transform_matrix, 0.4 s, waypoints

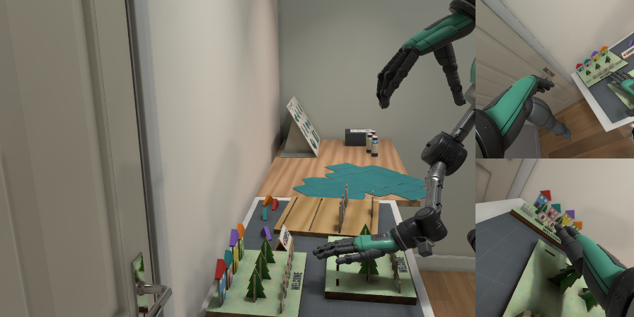R 439 182 39, 38 0 -93, 93 -1 38, 29, tips 56 104 74, 27 144 96, 4 153 102, -17 145 98, -40 123 85. L 348 430 506, 0 0 -100, -100 -1 0, 96, tips 15 12 123, 21 -106 124, 4 -106 125, -13 -107 122, -28 -104 102. Base. Camera 485 1252 621, 20 -95 -25, -98 -20 -4
right matrix: 0.010 0.926 0.378 0.439 1.000 -0.010 -0.001 0.182 0.003 0.378 -0.926 0.039; gripper: 0.029; thumb: 0.056 0.104 0.074; index: 0.027 0.144 0.096; middle: 0.004 0.153 0.102; ring: -0.017 0.145 0.098; little: -0.040 0.123 0.085
left matrix: 0.008 -1.000 0.003 0.348 -1.000 -0.008 0.002 0.430 -0.002 -0.003 -1.000 0.506; gripper: 0.096; thumb: 0.015 0.012 0.123; index: 0.021 -0.106 0.124; middle: 0.004 -0.106 0.125; ring: -0.013 -0.107 0.122; little: -0.028 -0.104 0.102
base: 0.000 0.000 0.000

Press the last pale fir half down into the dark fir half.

right matrix: 0.010 0.925 0.379 0.440 1.000 -0.011 0.001 0.183 0.005 0.379 -0.925 0.022; index: 0.027 0.143 0.097
